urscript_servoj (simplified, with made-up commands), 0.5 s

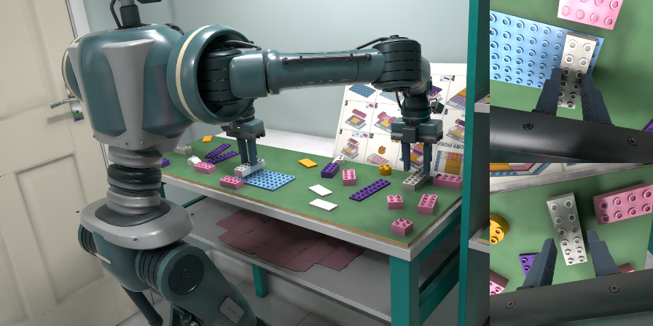R joints 87 53 -108 76 -88 71 20, 518 -377 58, 0 -2 -100, 6 -100 2, 39. L joints 96 19 -118 113 -95 64 -87, 353 45 64, 1 0 -100, 1 100 0, 24. Torso joints 407. Base. Camera -535 -880 531, 64 68 -35, 69 -71 -12
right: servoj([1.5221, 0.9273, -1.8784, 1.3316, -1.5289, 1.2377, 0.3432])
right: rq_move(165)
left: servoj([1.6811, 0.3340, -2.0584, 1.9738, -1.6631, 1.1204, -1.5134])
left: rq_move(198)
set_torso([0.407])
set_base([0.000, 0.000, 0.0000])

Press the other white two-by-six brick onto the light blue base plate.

right: servoj([1.5219, 0.9269, -1.8783, 1.3306, -1.5286, 1.2376, 0.3427])
left: servoj([1.6562, 0.3274, -2.0737, 1.9593, -1.6909, 1.1049, -1.5068])
left: rq_move(255)
